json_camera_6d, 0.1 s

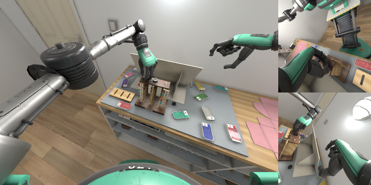R 339 -136 397, -22 43 88, -60 -77 22, 41, tips 15 9 117, 15 86 118, 6 44 75, -10 40 66, -22 39 59. L 32 -87 504, 0 68 74, -54 -62 57, 19, tips 15 -30 124, 24 -62 125, 7 -64 125, -11 -42 56, -22 -41 51. Base. Head 0 45. Camera 541, 0 -68 -74
{"right": {"position": [0.339, -0.136, 0.397], "rotation": [-0.769, 0.474, -0.428, -0.599, -0.769, 0.224], "gripper": 0.041, "thumb": [0.015, 0.009, 0.117], "index": [0.015, 0.086, 0.118], "middle": [0.006, 0.044, 0.075], "ring": [-0.010, 0.040, 0.066], "little": [-0.022, 0.039, 0.059]}, "left": {"position": [0.032, -0.087, 0.504], "rotation": [-0.842, 0.396, -0.367, -0.539, -0.622, 0.567], "gripper": 0.019, "thumb": [0.015, -0.030, 0.124], "index": [0.024, -0.062, 0.125], "middle": [0.007, -0.064, 0.125], "ring": [-0.011, -0.042, 0.056], "little": [-0.022, -0.041, 0.051]}, "base": [0.000, 0.000, 0.000], "head": [0.001, 0.785]}

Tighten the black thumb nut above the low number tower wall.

{"right": {"position": [0.340, -0.136, 0.397], "rotation": [-0.769, 0.474, -0.428, -0.598, -0.769, 0.223], "gripper": 0.041, "thumb": [0.015, 0.008, 0.117], "index": [0.015, 0.086, 0.118], "middle": [0.006, 0.044, 0.075], "ring": [-0.010, 0.040, 0.066], "little": [-0.021, 0.040, 0.058]}, "left": {"position": [0.033, -0.088, 0.503], "rotation": [-0.842, 0.395, -0.368, -0.540, -0.625, 0.564], "gripper": 0.004, "thumb": [0.015, -0.037, 0.122], "index": [0.023, -0.058, 0.124], "middle": [0.006, -0.060, 0.124], "ring": [-0.011, -0.043, 0.056], "little": [-0.022, -0.041, 0.051]}, "base": [0.000, 0.000, 0.000], "head": [0.000, 0.785]}
